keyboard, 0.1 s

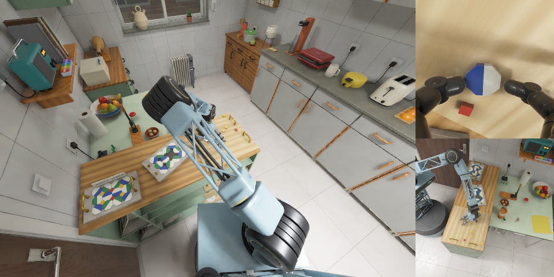R -4 880 694, 0 100 0, 87 0 -49, 53, tips 0 -39 162, 30 125 157, 0 37 164, -30 123 159. Base. Camera 908, 0 79 62, 100 0 0

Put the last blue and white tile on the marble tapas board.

> f2 x1
